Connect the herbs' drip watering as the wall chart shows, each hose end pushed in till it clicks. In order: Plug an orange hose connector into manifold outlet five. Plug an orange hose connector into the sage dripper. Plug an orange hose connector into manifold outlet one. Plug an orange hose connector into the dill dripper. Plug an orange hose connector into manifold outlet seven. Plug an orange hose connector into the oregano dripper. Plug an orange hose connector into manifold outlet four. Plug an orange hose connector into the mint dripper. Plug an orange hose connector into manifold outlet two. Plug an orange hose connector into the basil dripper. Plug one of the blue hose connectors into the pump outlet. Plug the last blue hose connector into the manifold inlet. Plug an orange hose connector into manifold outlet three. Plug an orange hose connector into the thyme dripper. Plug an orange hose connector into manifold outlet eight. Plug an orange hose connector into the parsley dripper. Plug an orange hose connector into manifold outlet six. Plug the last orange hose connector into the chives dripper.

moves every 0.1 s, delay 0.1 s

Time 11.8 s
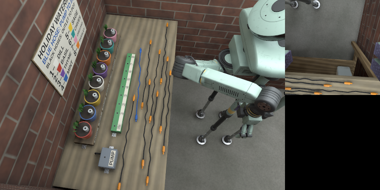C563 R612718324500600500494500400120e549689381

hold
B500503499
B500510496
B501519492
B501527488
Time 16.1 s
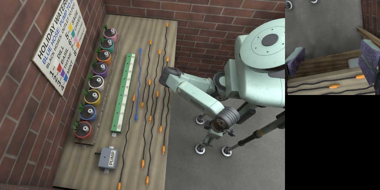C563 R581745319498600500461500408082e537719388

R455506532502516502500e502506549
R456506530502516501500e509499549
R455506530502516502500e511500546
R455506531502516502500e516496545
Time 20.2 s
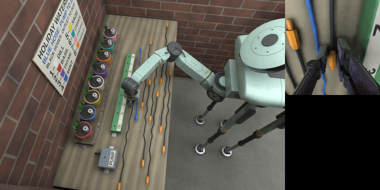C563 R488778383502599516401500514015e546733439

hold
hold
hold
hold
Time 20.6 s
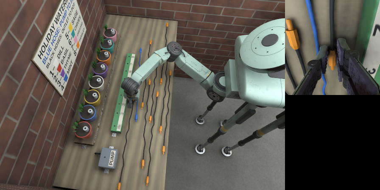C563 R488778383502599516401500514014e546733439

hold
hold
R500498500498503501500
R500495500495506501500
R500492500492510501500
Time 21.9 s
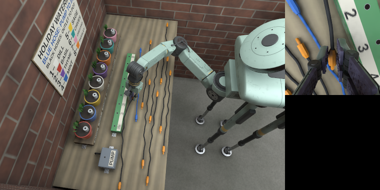C563 R488768382489598484417499555014e555735451

R500490503490515507500
R501491504491515508500
R500491506491515508500
R500493508492515509500
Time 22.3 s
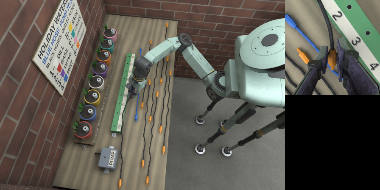C563 R488764384473593475431500572014e563736459

R501494509492515510500e521509517
R501494510493515510500
R501494511493515510500
R501496511494514510500
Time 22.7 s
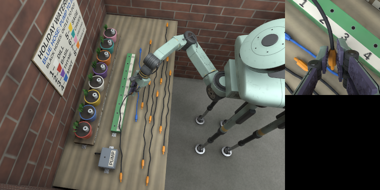C563 R488761388452584474452500587014e575739467

R501496512495514511500
R502495512495515511500
R502495512496515511500
R502496512497516512500
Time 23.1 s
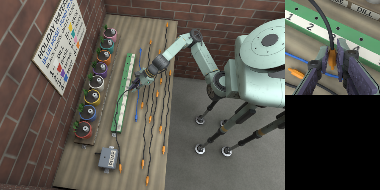C563 R489759393437574479469500595014e582740471

R501496512498515512500
R501496513498515512500
R501496513498515512500
R500496513499515512500
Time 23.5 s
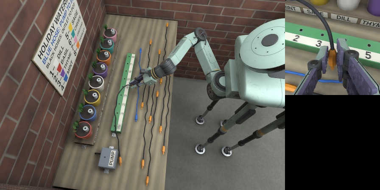C563 R489757399420559495494500600014e590739474

R498497513500515512500
R495499513501515512500
R493500513502516512500
R491502514502516511500
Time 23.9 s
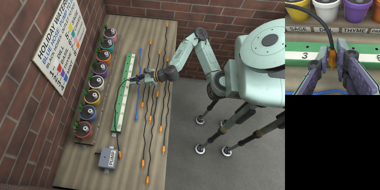C563 R488756405411544515516500599014e588738473

R489502514503515511500
R486503514504515512500
R484504514504516512500
R483506514504515511500
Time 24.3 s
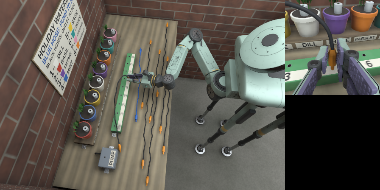C563 R483757410410530533535500594014e582737470

R483506513505514509500
R486505510504511507500
R491503506503507505500
R496502503
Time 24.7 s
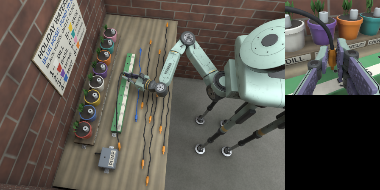C563 R476760415415516550551500586014e570737464

hold
hold
hold
hold
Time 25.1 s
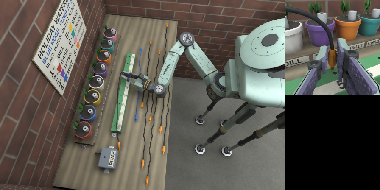C563 R476760415416515552552500585014e568738463

R500500500500501500500
hold
hold
hold
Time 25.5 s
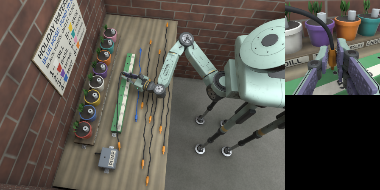C563 R476760415416515552553500585014e568738463

hold
hold
hold
hold
hold
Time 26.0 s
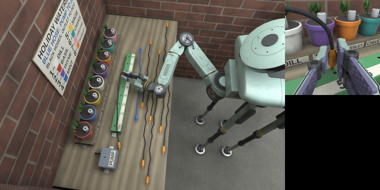C563 R476760415416515552553500585014e568738463

hold
hold
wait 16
R501501502
R502503504
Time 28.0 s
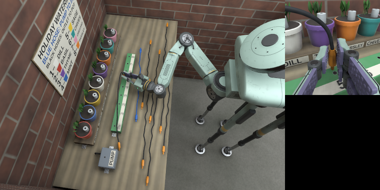C563 R476760415416515552553500585014e568738463

R501504504
R500504501
R500504500
R500505500
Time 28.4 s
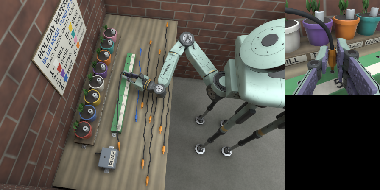C563 R476761416416515552553500585014e569738464

R500508500e500496500
R500509500e499492497
R500510499e499492497
R500513500e499494497
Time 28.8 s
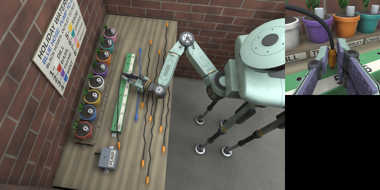C563 R476764416416514552553500585014e568737463

R499512500
R499512500499499497500
R498511501498499495500
R498507501497500495500
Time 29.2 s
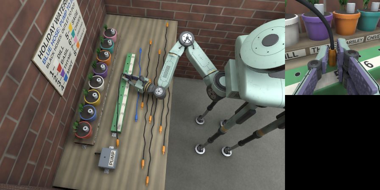C563 R476766416416513552553500585014e568735462

R499503500498500498500
R500499500500500500500
R500498500501500501500
hold
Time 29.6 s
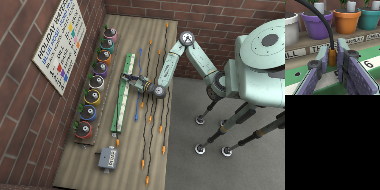C563 R476766416416515552553499585014e569735462

hold
R500498500500500500514
hold
hold
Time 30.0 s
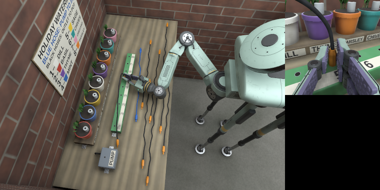C563 R476766416416515552553499585015e569735462

hold
hold
hold
R501500499
R508498495499500499500
